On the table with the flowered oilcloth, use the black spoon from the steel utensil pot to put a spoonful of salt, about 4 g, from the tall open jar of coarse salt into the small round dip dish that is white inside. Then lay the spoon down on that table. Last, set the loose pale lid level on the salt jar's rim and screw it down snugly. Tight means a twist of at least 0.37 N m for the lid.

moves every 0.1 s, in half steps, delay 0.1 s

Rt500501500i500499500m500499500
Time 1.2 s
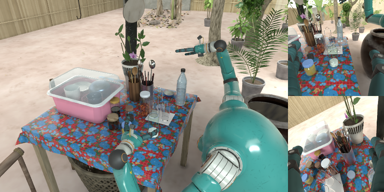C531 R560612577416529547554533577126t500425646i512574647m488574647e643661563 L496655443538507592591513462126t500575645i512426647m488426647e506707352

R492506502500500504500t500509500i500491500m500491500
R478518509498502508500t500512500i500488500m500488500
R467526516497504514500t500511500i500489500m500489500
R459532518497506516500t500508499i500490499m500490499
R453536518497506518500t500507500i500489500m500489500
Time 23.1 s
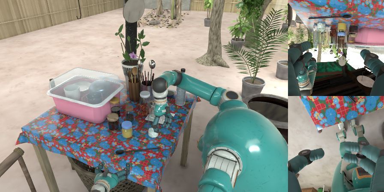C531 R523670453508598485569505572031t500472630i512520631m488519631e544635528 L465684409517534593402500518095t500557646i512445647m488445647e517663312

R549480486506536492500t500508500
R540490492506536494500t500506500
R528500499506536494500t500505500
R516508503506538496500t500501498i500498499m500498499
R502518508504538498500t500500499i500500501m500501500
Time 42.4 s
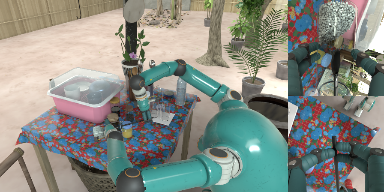C531 R503669471524597509509507401001t500489630i512507631m488508630e545615516 L450682469472546585478411541059t500538645i512461647m488462646e488637350

R478514495500502500500
R476510497
R472506497
R474506497
R480508499500500504500
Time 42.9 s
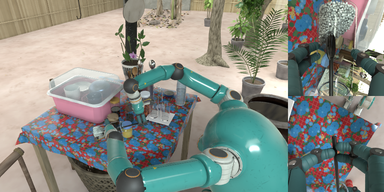C531 R496673470525597509508507401001t500489630i512507631m488508630e541619510 L450682469472546585478411541059t500538645i512461647m488462646e488637350

R484508501500500508500
R492510500500500510500
R502512500499500514500
R506514500499500516500
R506512500499500516500
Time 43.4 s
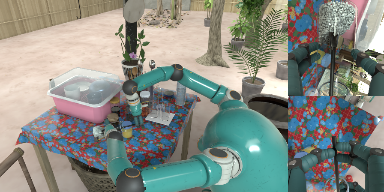C531 R493675470518598508508507401001t500489630i512507631m488508630e541619512 L450682469473546585478411540059t500538645i512461647m488462646e488637350

R512512501499500514500
R518510501499500512500
R524508501498500510500
R526506501500500508500
R528504503500500506500
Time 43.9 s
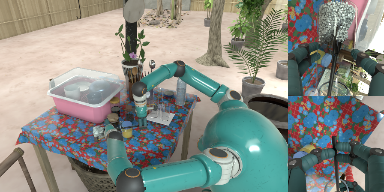C531 R497679470505600507507507400001t500489630i512507631m488508630e546617520 L450682469473546585478411540059t500538645i512461647m488462646e488637350

R528504503500500506500
R526504501498500506500
R526504501498500506500
R526504501500500506500
R522504503500500504500
